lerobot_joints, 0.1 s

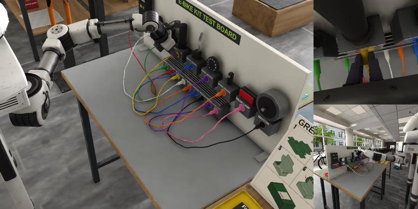R joints -56 99 81 88 -81 -73 -35, 899 105 173, 52 0 -85, 0 -100 0, 12. Torso joints 603. Base. Camera 141 -952 1036, 40 63 -67, 84 -54 0
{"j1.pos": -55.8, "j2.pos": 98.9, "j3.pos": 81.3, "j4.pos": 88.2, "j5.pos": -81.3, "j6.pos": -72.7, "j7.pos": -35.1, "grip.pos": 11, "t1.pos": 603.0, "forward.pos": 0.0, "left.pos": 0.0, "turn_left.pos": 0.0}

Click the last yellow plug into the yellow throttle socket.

{"j1.pos": -55.9, "j2.pos": 98.9, "j3.pos": 81.3, "j4.pos": 88.4, "j5.pos": -81.5, "j6.pos": -73.0, "j7.pos": -35.1, "grip.pos": 23, "t1.pos": 603.0, "forward.pos": -0.2, "left.pos": 0.0, "turn_left.pos": 0.0}
